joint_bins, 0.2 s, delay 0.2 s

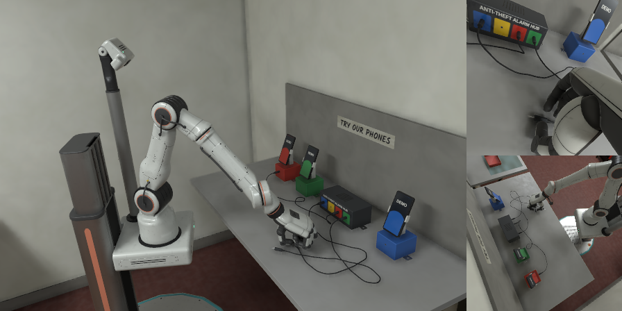R joints 23 14 124 57 21 -76, 585 -119 806, -1 14 -99, 100 -10 -2, 10, tips 25 44 155, 25 90 156, 9 62 105, -14 57 94, -30 55 84. Torso joints 419. Base. Camera 348 -1333 1697, 2 92 -38, 100 -5 -7

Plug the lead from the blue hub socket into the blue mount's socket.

128 130 128 136 127 121 19 128 128 128 128 128 128 128 128 128 128 128 128 128 128 128 128 128 128 128
